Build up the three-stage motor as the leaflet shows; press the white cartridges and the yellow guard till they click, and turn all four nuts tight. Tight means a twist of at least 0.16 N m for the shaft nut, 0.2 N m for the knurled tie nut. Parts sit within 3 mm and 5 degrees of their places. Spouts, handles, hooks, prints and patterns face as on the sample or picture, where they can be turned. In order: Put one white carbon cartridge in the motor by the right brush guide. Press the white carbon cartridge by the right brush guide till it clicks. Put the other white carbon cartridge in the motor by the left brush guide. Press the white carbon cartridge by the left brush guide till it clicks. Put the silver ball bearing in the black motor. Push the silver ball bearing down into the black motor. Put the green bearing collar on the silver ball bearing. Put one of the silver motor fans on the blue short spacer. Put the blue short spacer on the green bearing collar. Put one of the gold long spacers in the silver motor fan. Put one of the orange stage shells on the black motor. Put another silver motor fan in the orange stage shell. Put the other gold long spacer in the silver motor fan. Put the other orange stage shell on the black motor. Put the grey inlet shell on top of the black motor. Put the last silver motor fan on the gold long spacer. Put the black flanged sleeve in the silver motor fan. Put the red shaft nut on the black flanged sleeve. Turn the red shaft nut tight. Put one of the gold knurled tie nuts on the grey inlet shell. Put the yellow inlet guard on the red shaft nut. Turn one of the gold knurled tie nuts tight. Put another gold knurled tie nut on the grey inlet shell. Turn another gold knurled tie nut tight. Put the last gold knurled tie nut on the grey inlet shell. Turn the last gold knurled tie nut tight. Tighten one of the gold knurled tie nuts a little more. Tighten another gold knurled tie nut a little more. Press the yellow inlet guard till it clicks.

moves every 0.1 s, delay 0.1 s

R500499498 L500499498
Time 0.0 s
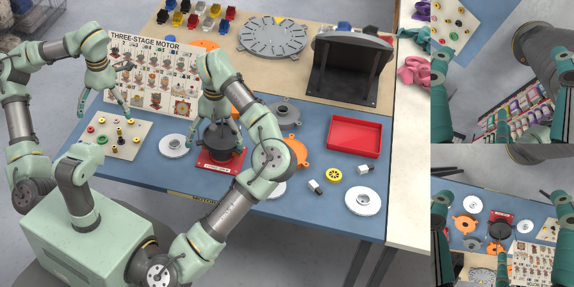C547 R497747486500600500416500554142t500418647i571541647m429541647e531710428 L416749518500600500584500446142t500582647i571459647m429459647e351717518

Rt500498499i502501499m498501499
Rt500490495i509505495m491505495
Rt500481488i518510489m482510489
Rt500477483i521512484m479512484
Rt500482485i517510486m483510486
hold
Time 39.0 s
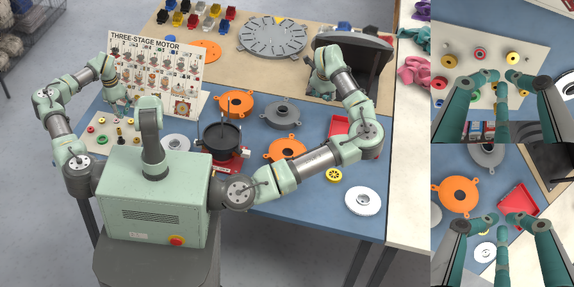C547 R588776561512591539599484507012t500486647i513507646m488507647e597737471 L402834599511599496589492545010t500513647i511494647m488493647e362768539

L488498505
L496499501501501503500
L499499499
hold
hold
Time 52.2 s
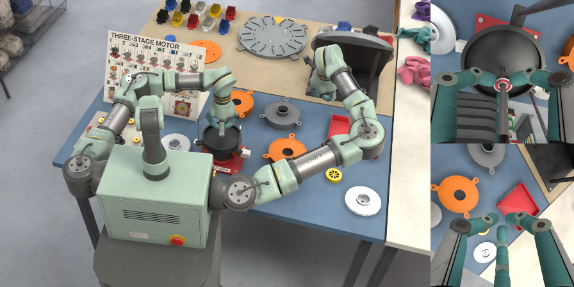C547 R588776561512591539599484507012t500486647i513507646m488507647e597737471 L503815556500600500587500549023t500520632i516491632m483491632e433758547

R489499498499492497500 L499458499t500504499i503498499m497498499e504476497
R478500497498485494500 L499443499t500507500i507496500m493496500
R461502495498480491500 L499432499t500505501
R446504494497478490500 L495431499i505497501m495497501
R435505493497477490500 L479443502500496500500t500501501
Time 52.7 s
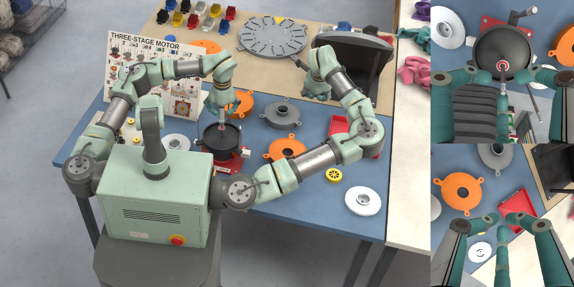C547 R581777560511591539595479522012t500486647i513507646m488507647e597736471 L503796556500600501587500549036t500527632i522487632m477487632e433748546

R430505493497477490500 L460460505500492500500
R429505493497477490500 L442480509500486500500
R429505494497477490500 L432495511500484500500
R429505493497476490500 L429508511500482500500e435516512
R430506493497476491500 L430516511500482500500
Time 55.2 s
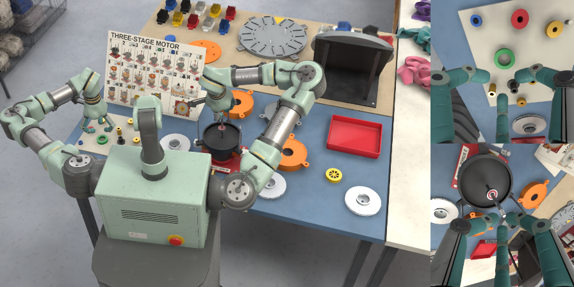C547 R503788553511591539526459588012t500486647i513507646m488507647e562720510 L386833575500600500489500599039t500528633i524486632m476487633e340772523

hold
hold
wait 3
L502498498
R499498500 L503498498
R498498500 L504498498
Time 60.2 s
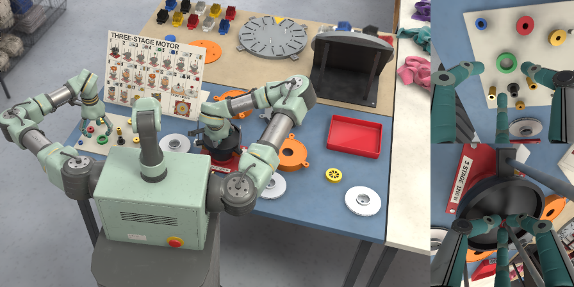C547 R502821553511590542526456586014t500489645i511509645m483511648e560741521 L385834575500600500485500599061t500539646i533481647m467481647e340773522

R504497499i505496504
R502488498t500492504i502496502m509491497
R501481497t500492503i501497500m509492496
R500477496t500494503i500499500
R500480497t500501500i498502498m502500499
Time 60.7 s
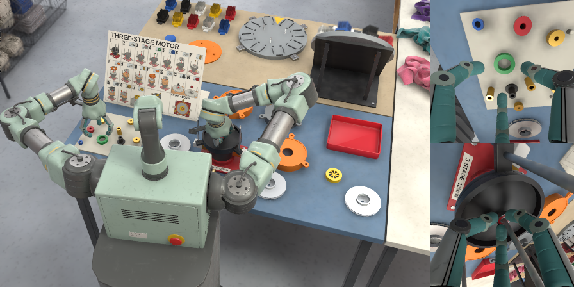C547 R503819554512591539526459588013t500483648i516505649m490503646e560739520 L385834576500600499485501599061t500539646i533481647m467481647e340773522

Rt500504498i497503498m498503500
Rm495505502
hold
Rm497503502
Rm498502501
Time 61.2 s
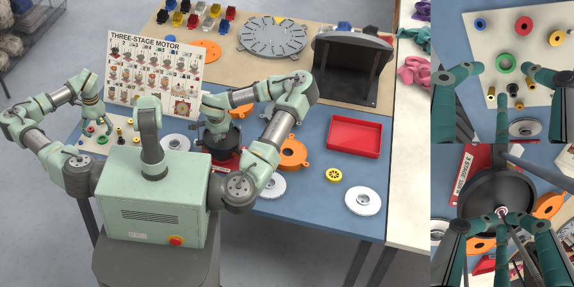C547 R502815553511591539526459588012t500485646i512507647m489506646e560735519 L385834576500600500485501599061t500539646i533481647m467481647e340773522

R501493498 L501503500
R500483498 L502512503
R501467498 L503522505
R500450499 L503531504
R501437499 L502531501
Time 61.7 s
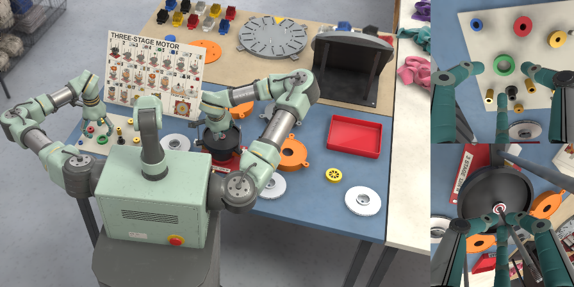C547 R502811553511591539526459588013t500485646i512507647m488507647e561733517 L385837577500600499485501599061t500539646i533481647m467481647e341775522

R502429498 L501525499
R513436493499503501500 L500515498
R532453486499508504500 L501507499
R550475479498514507500 L501502499
R563493475497518508500
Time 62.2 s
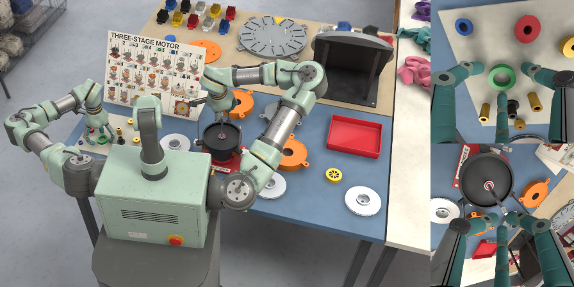C547 R505786552511592538528460587013t500485646i512507647m488507647e565718507 L385847577500600499485501599061t500539646i533481647m467481647e342779523

R567505473497519509500
R567512473497520509500
R565518473497520509500
R564523473496521508500
R563527474496521507500
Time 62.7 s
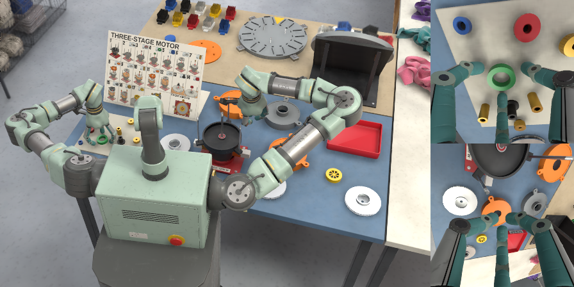C547 R531787542509594532555469578013t500485646i512507647m487507647e587727487 L386847577500600500485501599061t500539646i533481647m467481647e342780523

R562529474496521507500
R562529475496521507500
R562529475496521507500
R562529475496521506500
R561529474496521506500
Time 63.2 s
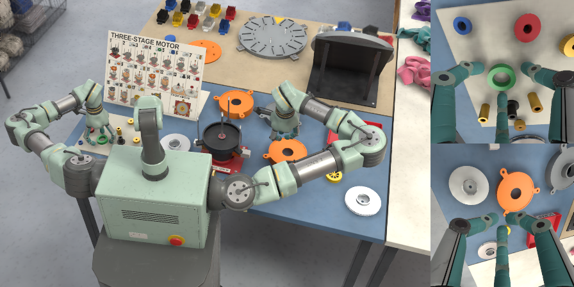C547 R559800531506597524580481557013t500485646i512507647m487507647e602746461 L386847577500600500485500599061t500539646i533481647m467481647e342780523

R561529474496521505500
R561529474496521505500
R561529474495522505500
R562529475495522505500
R561529475495522504500
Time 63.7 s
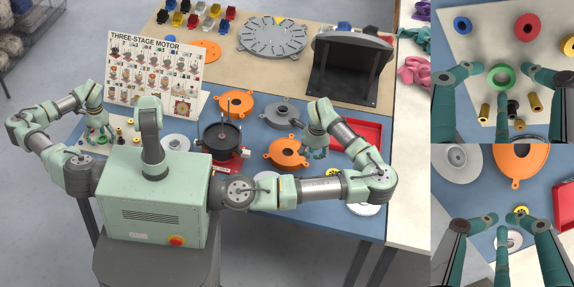C547 R582811522504598517593490535013t500485646i512507647m487507647e605757446 L386847577500600500485500599061t500539646i533481647m467481647e342780523

R561529475495521504500
R561529475495521503500
R561528475495521503500
R561528475495522502500
R560528475495522502500
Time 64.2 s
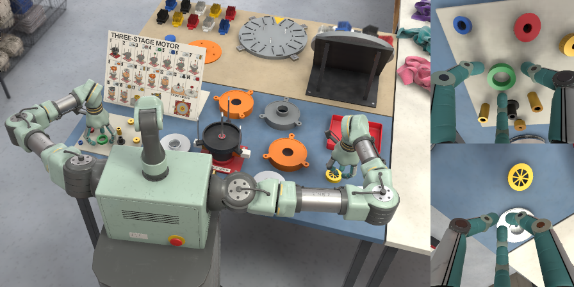C547 R607824512502600508600498506013t500485646i512507647m487507647e604764436 L386847577500600500485500599061t500539646i533481647m467481647e342780523

R554525478495522502500
R543519482495522502500
R528512488496518501500
R514505493
hold
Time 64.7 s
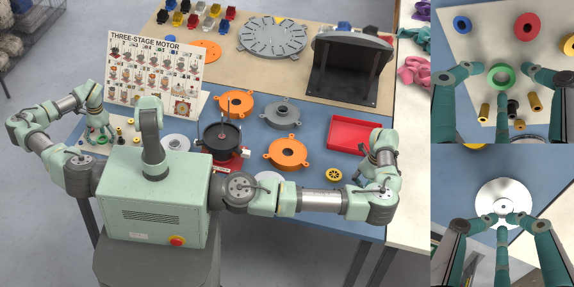C547 R628834504500600501597501476013t500485646i512507647m487507647e604764437 L386847577500600500485500599061t500539646i533481647m467481647e342780523

hold
hold
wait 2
R498498500 L498499499
R497498500
L498500499
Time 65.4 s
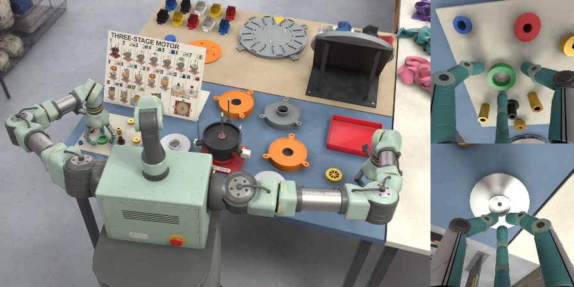C547 R629834503500600500596500472013t500485646i512507647m487507647e604764438 L386847577500600500485500599061t500539646i533481647m467481647e342780523

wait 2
L499499500
hold
R499499499t500497500i503502500m497502500 Lt500497500i497502500m503502500
R498506499t500488500i510506500m490506500 Lt500489500i490505500m510505500
R498516499t500481500i517510500m483510500 Lt500489500
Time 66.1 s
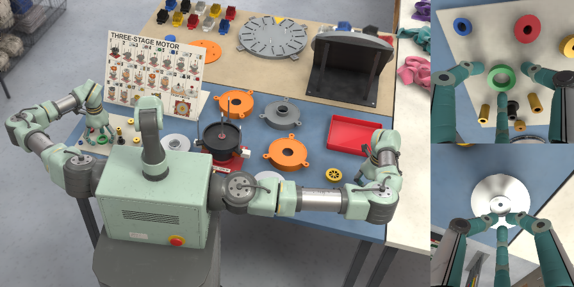C547 R629834504500600500596500472014t500485646i513507647m487507647e604764438 L386847577500600500485500599061t500539646i533481647m467481647e342780523

R497525499t500477500i520512500m480512500 Lt500497500i495503499m505503499
R497530499500501500500t500484500 Lt500499500i498501500m502501500
R497527499i509505500 Lt500498500i496503499m504503499
R498521499 Lt500491497i489506496m510506496
R498512499 Lt500487496i484509493m516509493
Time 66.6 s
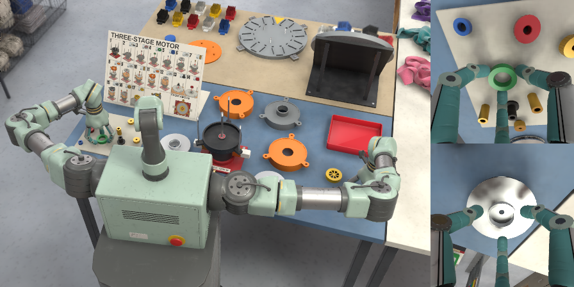C547 R628844504500600500596500472063t500460647i534520647m466520647e605764440 L386847577500600500485500599042t500530646i525486647m475486647e342780523

L499498499t500487495i484509493m516509493
L500489498
L503478498501499500500
Rm499499500 L517466495502497500500
Ri501500500 L534459492504495499500
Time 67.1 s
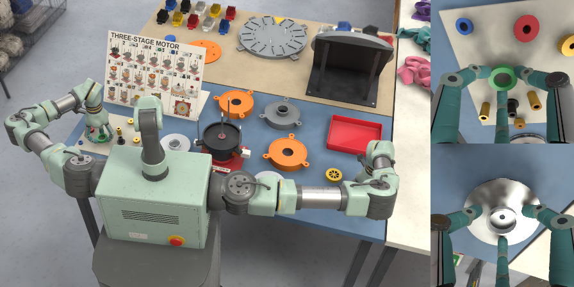C547 R628847504500600500596500471065t500459647i535520647m465521647e605764441 L386844577500600500485500599038t500528646i523487646m477487646e342777523

L549456489505493498500
L557457487506491498500
L560458486506490498500
L561459486506490497500
L561459486506490497500
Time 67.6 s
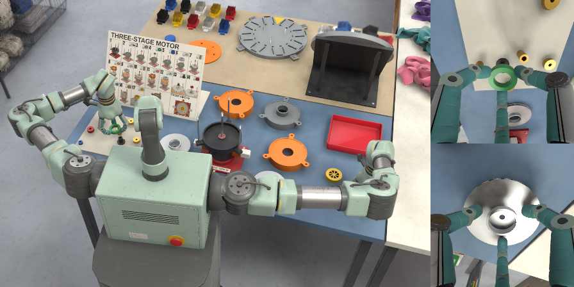C547 R628847504500600500596500471065t500459647i535520646m465521646e605764441 L404829574501600507475494597038t500528646i523487646m477487646e346774528

L561460486505491497500
Ri502501500 L561459486505491497500
L561459486505491496500
R499499499 L561459486506490496500
Rm499499501 L561460486506490496500
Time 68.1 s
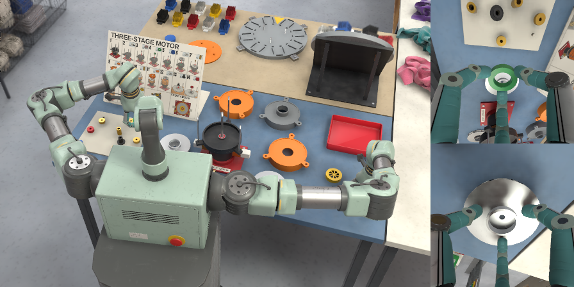C547 R628847504500600500596500471066t500459647i535520646m465521646e605764441 L429813569504599515462488592038t500528646i523487646m477487646e361768539

L561460486506491496500
L561460486506491496500
Ri500500501 L561459485505491495500e559470515
Ri499500500 L561459485506491495500e559467511
L562462485505491495500e559462506
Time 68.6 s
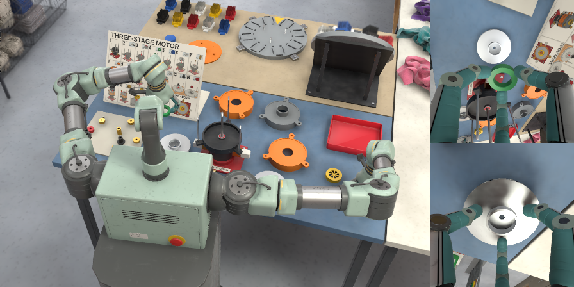C547 R628847504500600500596500471067t500459647i536521646m464521647e605764441 L454797564506597524450482585038t500528646i523487646m477487646e383758548

Ri499499500m499499500 L563466485506491495500
L566474485505491495500
L568480484506491494500e566478496
L570489484505491494500e568483492
L568494485506491494500e565486489
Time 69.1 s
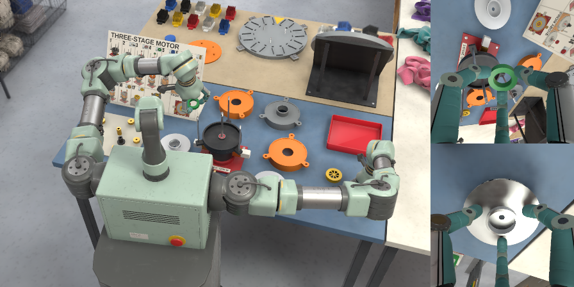C547 R628847504500600500596500472066t500459647i536521647m464520647e605764441 L481784559509594532438480576038t500528646i523487646m477487646e408745549

L555503487505493495500e553492489
Rm500499501 L538508491504495496500
L519508495
L507505498
L501501499
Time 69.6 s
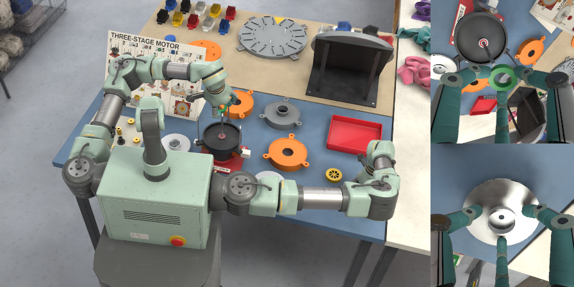C547 R628847504500600500596500471066t500459647i535520647m464520647e605764441 L503785555511591539430479568038t500528646i523487646m477487646e428742546

hold
hold
Rm500499500
hold
Rt500507500i493496500m507496500 L499502499
Rt500512500i490494500m511494500 L499510498
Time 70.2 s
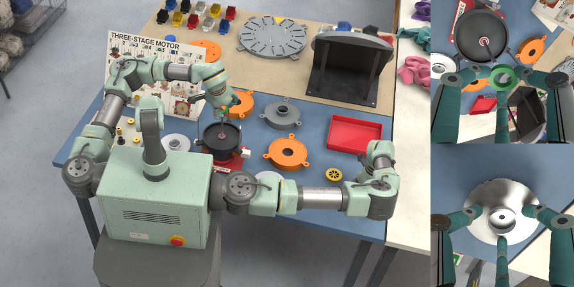C547 R628847504500600500596500471065t500459647i535520647m465520647e605764441 L503785555511591539430480568038t500528646i523487646m477487646e428742546

Rt500506500i496498500m505497500 L499522498
Rt500504499i494497498m507496498 L499536498e502518503
Rt500508497i488493496m512493496 L499547499e501525504
Rt500514495i482490493m518489493 L499554499e500527504
Rt500513496 L499554498e502527503
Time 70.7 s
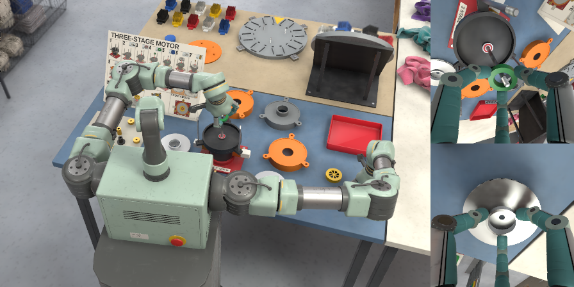C547 R628847504500600500596500471045t500469646i526515645m473515646e605764441 L503798555511591539430480568038t500528646i523487646m477487646e428747547

L499549498e502526502
Rm515492494 L498540498e503524501
L498530497e501518501
L498521497e502511500
L498514498e504502499
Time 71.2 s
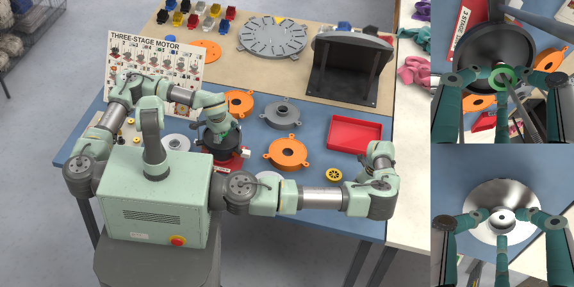C547 R628847504500600500596500471044t500470646i525515645m474515645e605764441 L503816554511591539430480568038t500528646i523487646m477487646e428758548

L499510499
L499504501
L500500502
hold
hold
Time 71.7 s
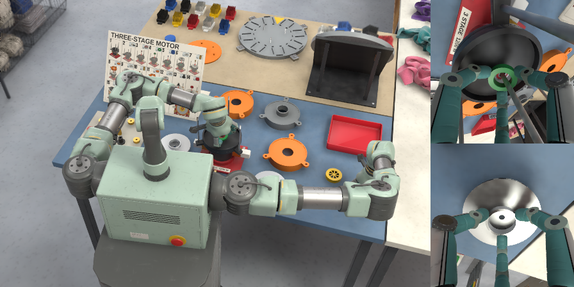C547 R628847504500600500596500471044t500470646i526515645m474515645e605764441 L503819555511591539430480568038t500528646i523487646m477486646e428758548

Lm514510494
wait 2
Ri485490494 L499499500500499500500t500493498i492505497m508506497
L499498500t500499500i499501500m501500500
L498495498t500501500i501499500m499499500
L497491495t500503500i502499500m498499500
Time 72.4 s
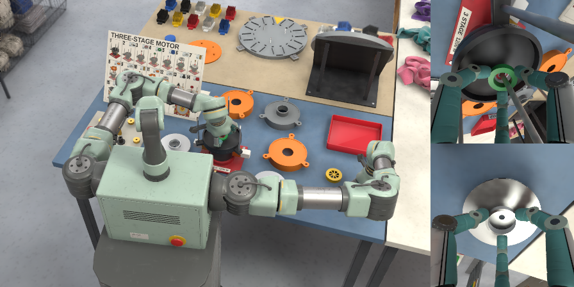C547 R628847504500600500596500471044t500470646i526515645m474515645e605764441 L503819555511591539429480568039t500528646i523486646m476486646e428758548

L496489492500501500500i502499500m498499500
L495488490
L495491491i503499500m498499500
Lt500501500m498499500
Li502499500m498499500
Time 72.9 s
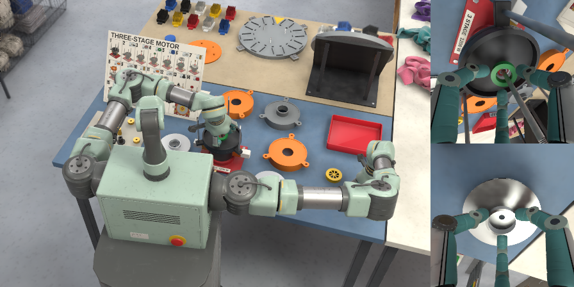C547 R628847504500600500596500471044t500469646i526515645m474515645e605764441 L502816552511591539430480568045t500531646i526485646m474485646e428756548

Lt500501500
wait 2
L499499499500499499500t500493500i493504500m507504500
Lt500497500i495502499m505503499
Lt500484494i479512491m521512490
L499499499500499500500t500496500i496502500m504502500
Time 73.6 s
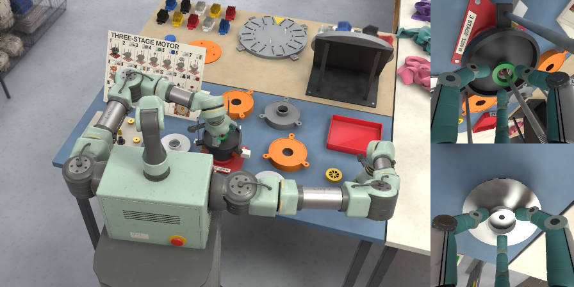C547 R628847504500600500596500471044t500469646i526515645m474515645e605764441 L502816552511591539429480568040t500528646i524486646m476486646e428756548

hold
Lt500502504i505497505m495497505
L498500499500501500500t500496499i494503498m506503498
L498502499t500480490i475514485m524514485
L498503499t500499500i501500500m499500500
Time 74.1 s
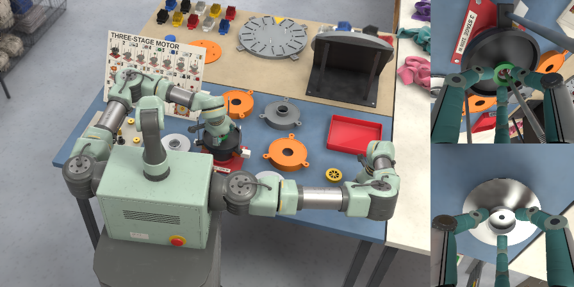C547 R628847504500600500596500471044t500469646i526515645m474515645e605764441 L502816552511591539429480567027t500522646i518489646m482489646e428756548

L499504500t500505503i508496504m492496504
L499503501
L500503502
L501503502
L501503503
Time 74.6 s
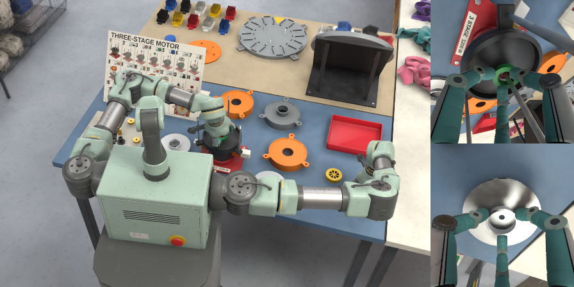C547 R628847504500600500596500471044t500469646i526515645m474515645e605764441 L502817552511592539429480568026t500521646i518490646m482490646e427757548

L501503503
L501503503
L500504502
L500505502
L499507501i499500500
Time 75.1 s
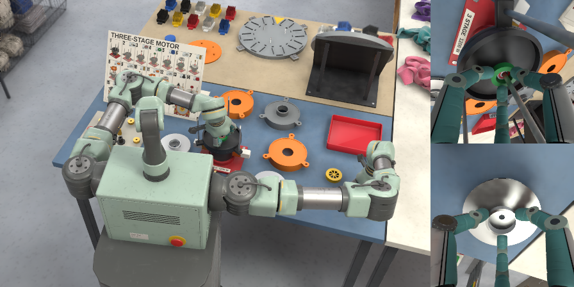C547 R628847503500600500596500471044t500469646i526515645m474515645e605764441 L503818553512591539429480568028t500523647i520489647m482490646e428758548

L499509500m498499502
L498510499500500501500
L498510499i498500500
L498510499t500498500m498498502
L498509500i498501499
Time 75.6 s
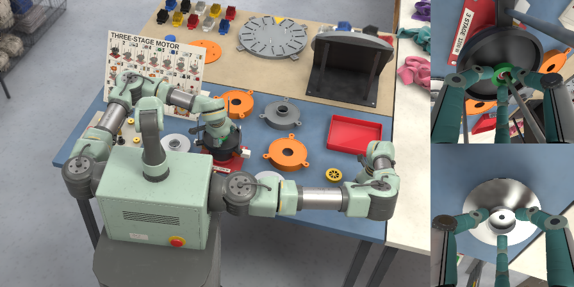C547 R628847503500600500596500471044t500469646i526515645m474515645e605764441 L503819553512591540429479568029t500523647i520488647m481490646e428758548

L498503500i498501499m498497502
L498496500
L498490500t500497499
L498485500m498497502
L499485499m499499501
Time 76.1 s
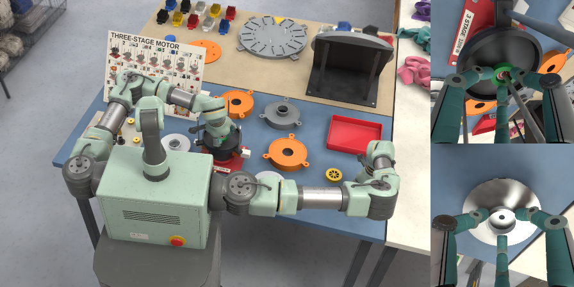C547 R628847504500600500596500471044t500469646i526515645m474515645e605764441 L502817553511591539430479568028t500521646i519489647m480488648e428757548

Lt500501500m501501499
Li500501500
Li501500501
Li501500500
hold
L499499498502495499500t500509501i508496500m493496500
L500501497506486498500t500511500i510494500m490495500e515491495
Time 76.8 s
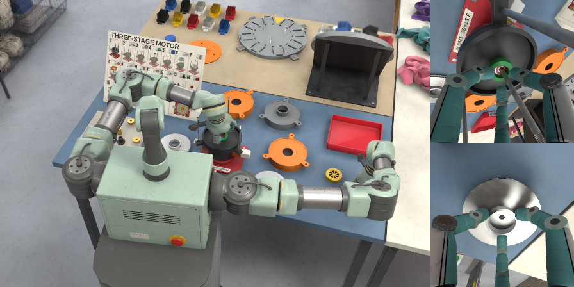C547 R628847504500600500596500471044t500469646i526514645m474515645e605764441 L502815553511591539430479568028t500522646i519489646m481489647e428755548

L500503497508482498500
L500506500506486499500e517491494
L500507503m498499500
L499505507
L500501507
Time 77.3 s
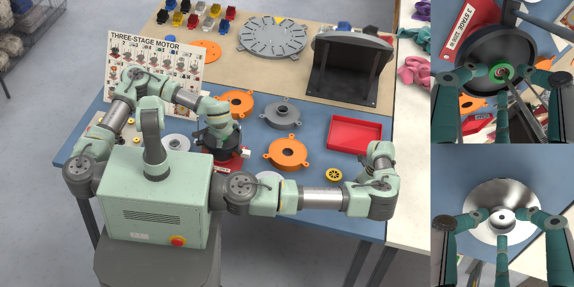C547 R628847504500600500596500471044t500469646i526514645m474515645e605764441 L503817553505588547419476554050t500533646i529484647m471484647e433752546

L499499507
L500498505
L499497503
L499496502i498501500
L499496501
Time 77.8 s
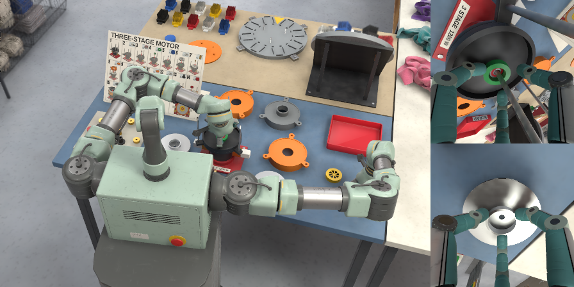C547 R628847504500600500596500471044t500469646i526514645m474515645e605764441 L503817556505588546419476554052t500533646i531482647m471484647e433752546

L499496501i496502500
L499496500i495503499
L499496500i494503499
L499496500
L499496500i493504498
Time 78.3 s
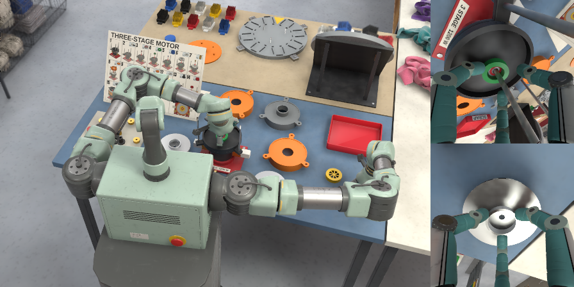C547 R628847504500600500596500471044t500469646i526514645m474515645e605764441 L503816556505589546419476554053t500533646i532481648m471484647e433752546

Li492504498
L499497498499500500500i492505498
L498498495498500500500i492504498
L498498492496500500500
L498498489495500500500
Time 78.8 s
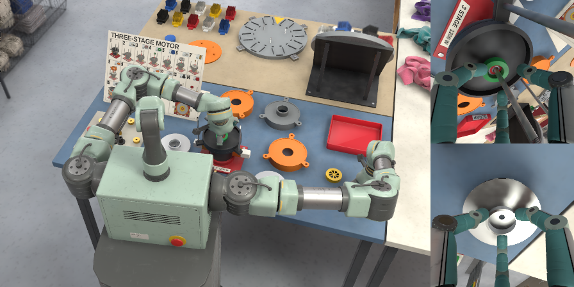C547 R628847504500600500596500471044t500469646i526514645m474515645e605764441 L503816556505589545419477554050t500533646i528484647m471484647e433752546

L498498489495500500500i498501500
Li503498501
Li505498501
L498498498i504498501
Rm514491495
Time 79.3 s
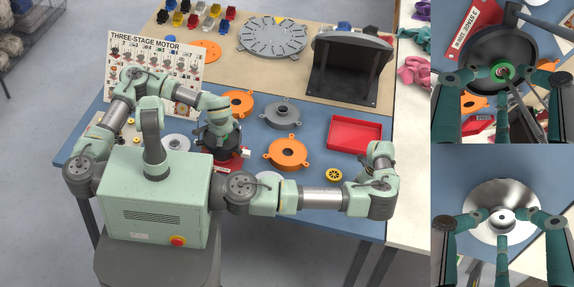C547 R628847504500600500596500471044t500469646i526514645m474515645e605764441 L503816553505591541419480555048t500533646i526485646m471484647e432752546

hold
hold
hold
L499501500504500500500
L500503501507500499500
L500505502507500499500
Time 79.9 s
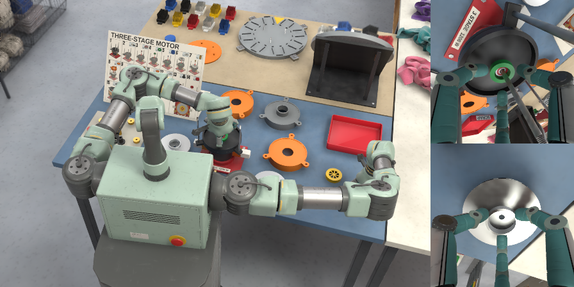C547 R628847504500600500596500471044t500469646i526514645m474515645e605764441 L503816553505591542419479555049t500533646i528484647m471484647e432752546

L500505504
L500503505
L500501507
L500500507
L500499506
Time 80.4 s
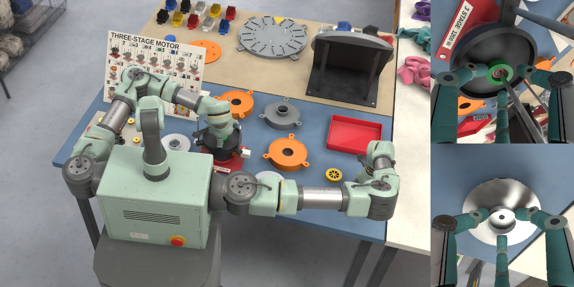C547 R628847504500600500596500471044t500469646i526514645m474515645e605764441 L503818555505588546419477554049t500533646i528484647m471484647e433753546

L499498504
L499497503
L499496502
L499496502
L499495501i496502499
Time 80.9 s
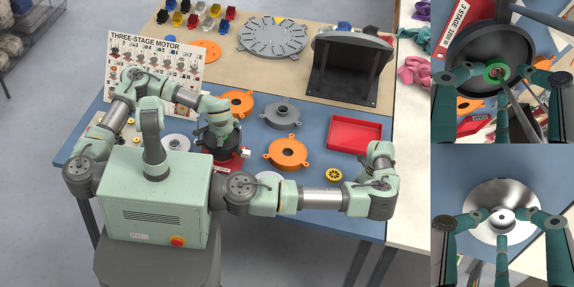C547 R628847504500600500596500471044t500469646i526514645m474515646e605764441 L503817556505589546419477554052t500533646i532482647m471484647e433753546

Li495503499
L499495500i494503499
Li492504499
Li492504498
Li491505498
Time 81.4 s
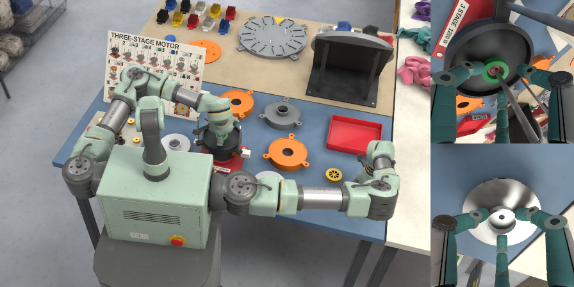C547 R628847504500600500596500471044t500469646i526514645m474515646e605764441 L503816556505589546419477554053t500533646i533481648m471484647e433752546

L498497497499500500500i490505498
L498497493497500501500i490505498
L497497490495500501500
L498497488494500501500i494503498
L498498490i500500499
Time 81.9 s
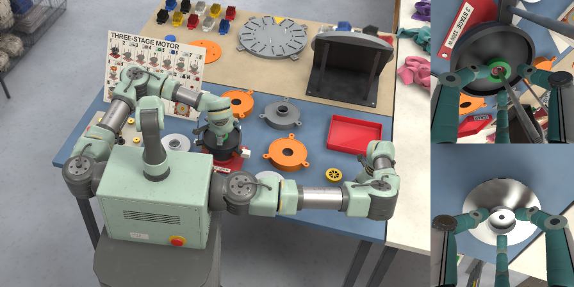C547 R628847504500600500596500471044t500469646i526514645m474515646e605764441 L503816554505590543419478555046t500533646i523486646m471484647e433752546

Li505498501
Li506497502
hold
hold
L499501500504499499500
